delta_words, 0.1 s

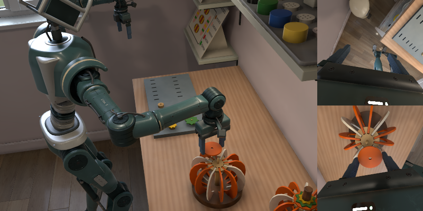R 127 861 915, 0 100 1, -91 0 -42, 67. L -242 796 1779, 0 100 0, 50 0 -87, 110. Base. Camera 1902, -4 59 81, 100 7 0

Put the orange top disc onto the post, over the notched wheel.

R right 4 near 10 tipaway 0 close 10 L right 0 B500500500
